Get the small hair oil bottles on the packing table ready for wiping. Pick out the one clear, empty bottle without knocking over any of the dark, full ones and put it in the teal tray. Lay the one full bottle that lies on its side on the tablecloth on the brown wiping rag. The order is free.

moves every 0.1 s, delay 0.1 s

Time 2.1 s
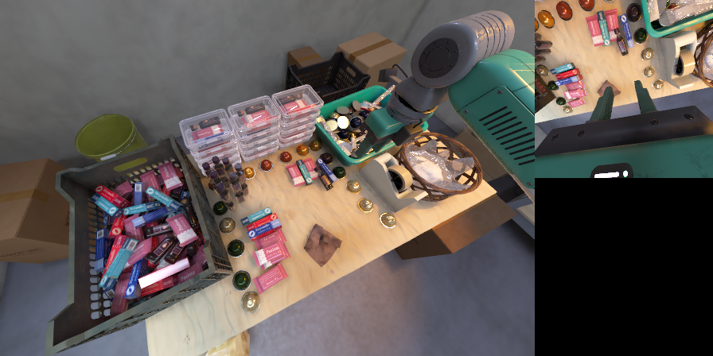C562 R560595317497600505592500539038e591551235

R502556505505495502500e504533491
R502558505505495502500e501539492
R501558505505496502500e499542491
R501558506505495502500e497539492
R500557506505494502500e496535492
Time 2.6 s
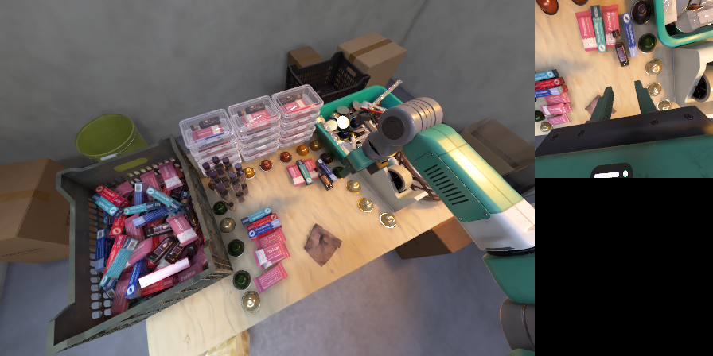C562 R561625320493599512589501546038e592570231

R500556506504496502500e494531495
R499553506503498501500e492528498
R498542506e492520500
R498529505502499500500
R499517503
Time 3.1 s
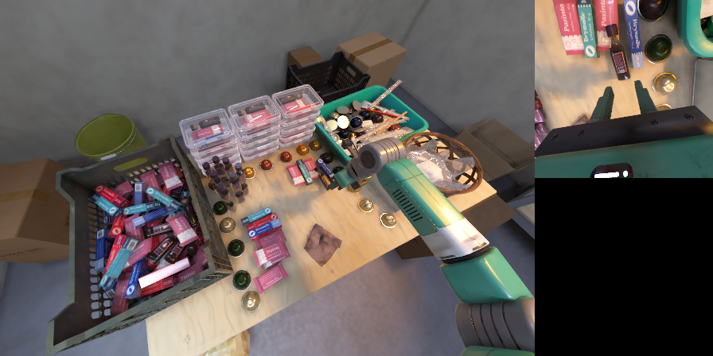C562 R560650322490598516586500551038e589585230

R500508501
hold
R500501501
hold
hold
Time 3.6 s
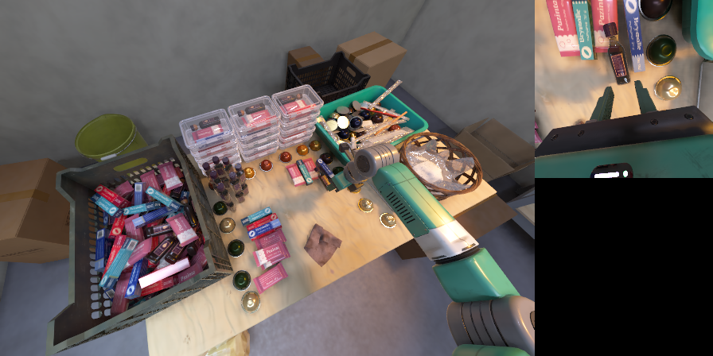C562 R560653323490598517586500551038e587587230

hold
R499506501
R498513502
R498517502
R498517502
R499516502
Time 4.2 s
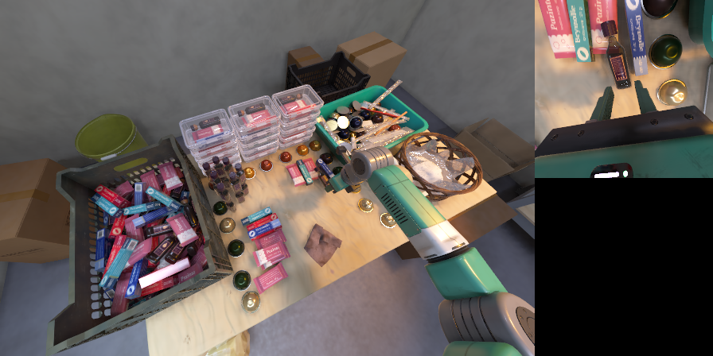C562 R559659324490598517586500551038e585590231

R498513502
R499508501
hold
hold
R500500500500500500462
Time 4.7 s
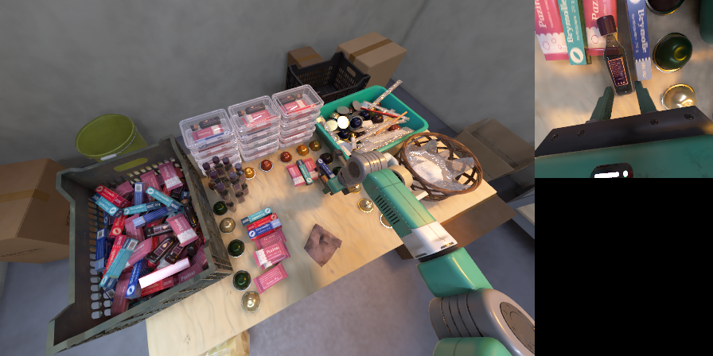C562 R559663324490598517586500551038e584592231

hold
hold
hold
hold
hold
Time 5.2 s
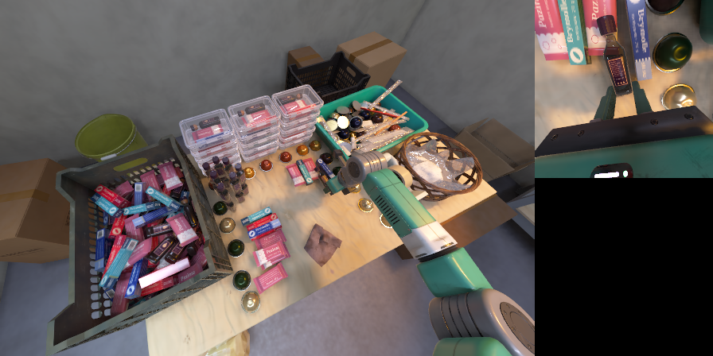C562 R559663324490598517586500551029e584592231

R501488498
R502477494
R502470487e514486488
R499471478499502500500e516487483
R494481468497507500500e515494477
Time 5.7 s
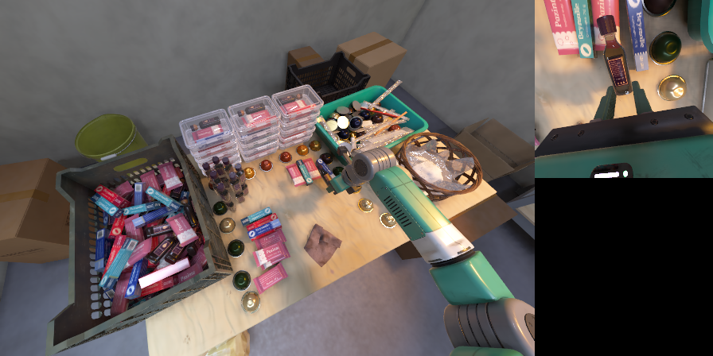C562 R559652319491598517586499550029e589588227

R490493460496512500500e512502474
R487501453495515500500e510507470
R486504449495515500500e509509468
R485505447495515499500e507510468
R484506447495515499500e506510468
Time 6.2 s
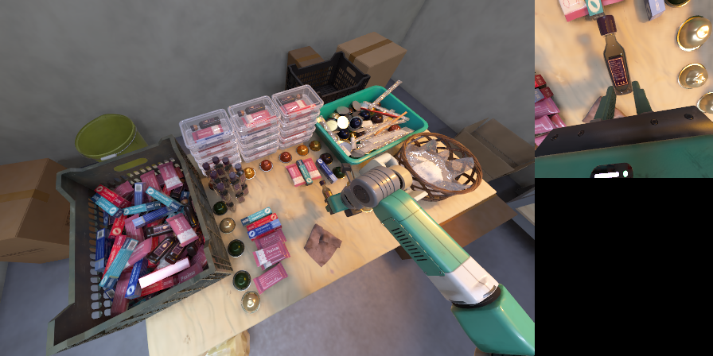C562 R554651299495599513595501531029e594590215

R484505447495515499500e504510468
R484505447495514500500e502511468
R484505448495514500500e501511468
R485505451496513500500e499510471
R489504461496511499500
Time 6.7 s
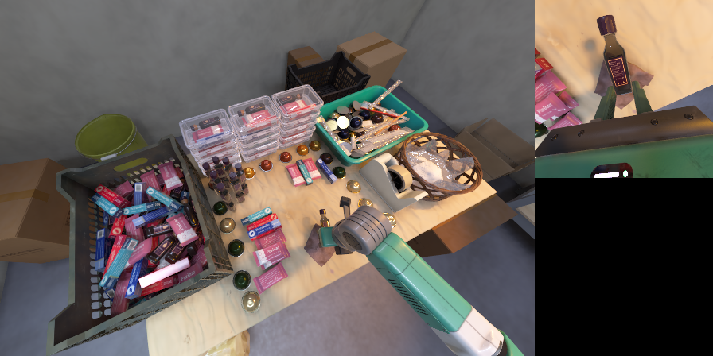C562 R546654273499600507600501506029e595595198

R492503472497508500500
R495502486498504500500
hold
R500500500
hold
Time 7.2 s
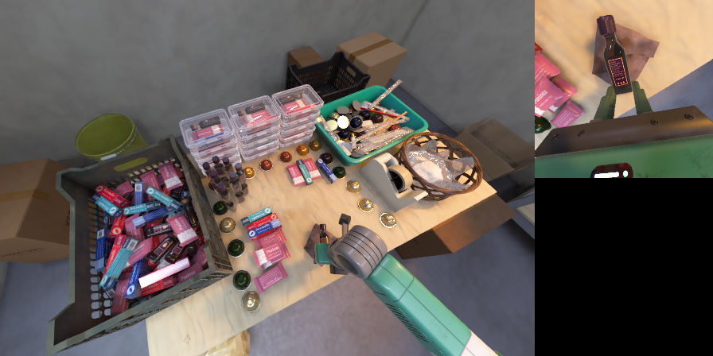C562 R544655263500600504600500497029e595597191

hold
hold
R499508500
R499515500500501500500
R499519500
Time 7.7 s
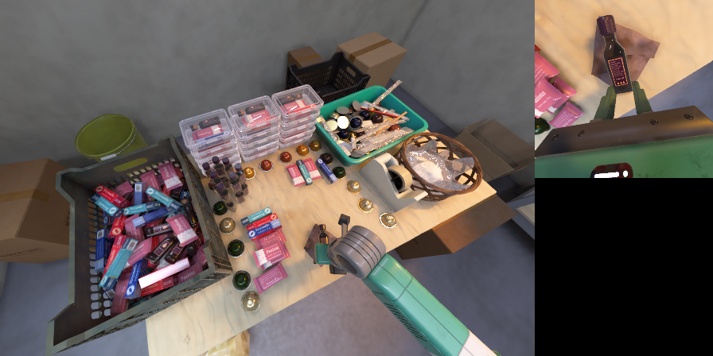C562 R544657263500600504600500497029e595598191

R499517499
R500511500
R500504500
hold
hold
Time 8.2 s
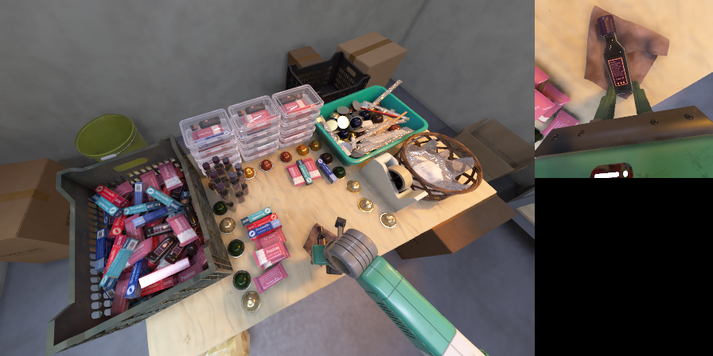C562 R543662263500600504600500496029e594600190

hold
R500500500500500499515
R500500500500500499513
hold
hold
